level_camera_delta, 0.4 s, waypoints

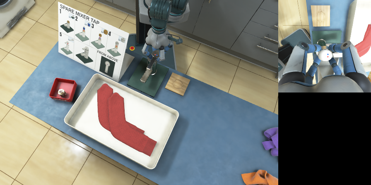R 85 848 559, 2 99 -11, -96 -1 -29, 40, tips 0 -28 156, 30 0 157, 0 30 157, -28 0 157. Base. Camera 1057, 0 92 39, 100 0 0

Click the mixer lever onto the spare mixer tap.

R484521515512500503485t500525488i460501476m501459474r539501476 B500500500
